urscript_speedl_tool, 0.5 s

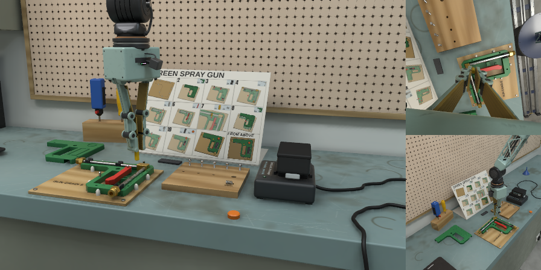R -171 248 928, 1 100 0, -62 1 -79, 10. Camera 349, 0 24 97, 100 -1 0

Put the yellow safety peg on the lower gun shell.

speedl(in_tool([-0.073, 0.045, 0.041, -0.01, 0.00, -0.22]), a=5)
rq_move(255)
